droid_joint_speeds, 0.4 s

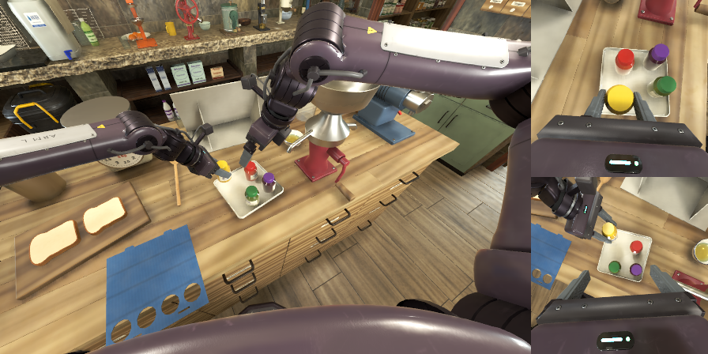R joints 116 35 -98 106 -68 12 117, 512 -34 246, 26 31 -91, 77 -64 0, 110. L joints 101 44 -113 98 -39 9 87, 576 82 106, 27 -50 -82, -87 -49 0, 49. Torso joints 780. Base. Camera 134 -9 586, 63 -8 -77, -12 -99 0

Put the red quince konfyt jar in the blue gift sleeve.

[-0.05, -0.10, -0.04, -0.21, 0.04, 0.01, -0.14, 0.00, 0.33, 0.02, 0.01, -0.02, -0.21, 0.50, -0.26, 0.64, 0.000, 0.000, 0.000, 0.000]
